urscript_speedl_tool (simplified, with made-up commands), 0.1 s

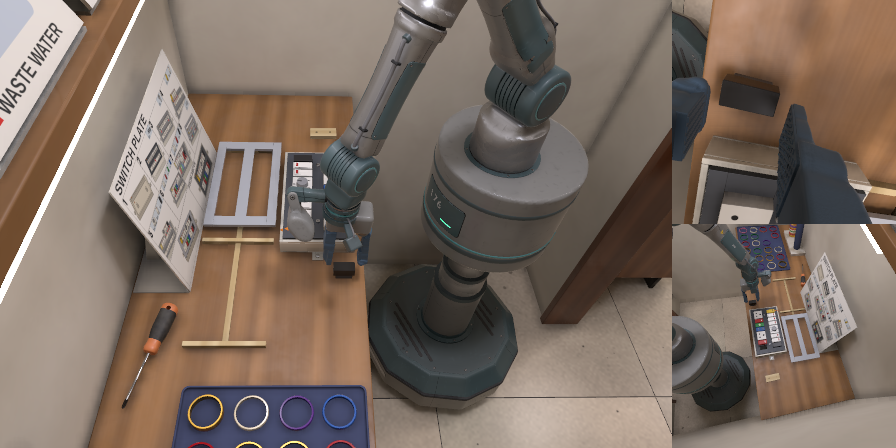R 22 818 608, -9 100 0, -100 -9 -1, 52. Base. Camera 1731, 3 76 65, 100 -4 0

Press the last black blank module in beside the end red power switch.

speedl(in_tool([0.000, -0.007, 0.042, 0.00, 0.00, 0.00]), a=5)
rq_move(109)
set_base([0.000, 0.000, 0.00])
